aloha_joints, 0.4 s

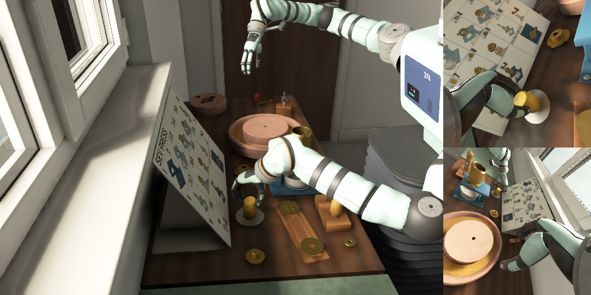R joints 79 83 -49 93 136 -82 -2, 549 -289 252, 0 0 -100, 57 82 0, 59, tips 12 4 104, 18 75 105, 4 75 106. L joints 57 49 -37 93 77 -77 37, 607 177 57, 0 0 -100, -87 49 0, 30, tips 13 -17 104, 17 -60 105, 3 -60 105. Torso joints 184. Base. Camera 668 903 661, 0 -86 -52, -100 3 -5
[0.987, 0.850, -0.651, 1.630, 1.342, -1.341, 0.642, 0.37, 0.013, -0.017, 0.104, 0.017, -0.060, 0.105, 0.003, -0.060, 0.105, 1.375, 1.449, -0.850, 1.629, 2.378, -1.435, -0.036, 0.73, 0.012, 0.004, 0.104, 0.018, 0.075, 0.105, 0.004, 0.075, 0.106, 0.184, 0.000, 0.000, 0.000]

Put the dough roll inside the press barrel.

[1.001, 0.862, -0.647, 1.642, 1.365, -1.361, 0.655, 0.17, 0.012, -0.026, 0.103, 0.017, -0.054, 0.104, 0.003, -0.054, 0.104, 1.375, 1.449, -0.850, 1.629, 2.378, -1.435, -0.036, 0.74, 0.012, 0.003, 0.104, 0.018, 0.076, 0.105, 0.004, 0.075, 0.106, 0.184, 0.000, 0.000, 0.000]
